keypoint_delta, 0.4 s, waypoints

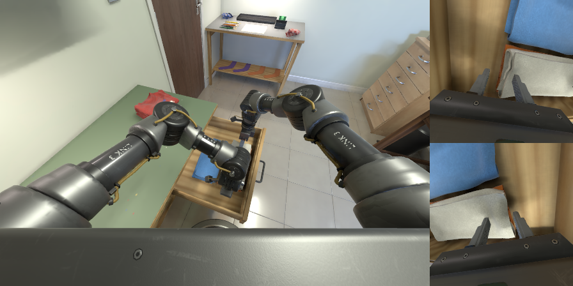R 155 673 475, -10 98 -18, 33 20 92, 50. L 64 675 230, 4 98 21, 34 -21 92, 50. Base. Head 0 54. Camera 1383, 0 81 58, 100 0 0

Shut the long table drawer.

R507458520499500500499500500 L493458480498499499499499499 B500500500 E500500
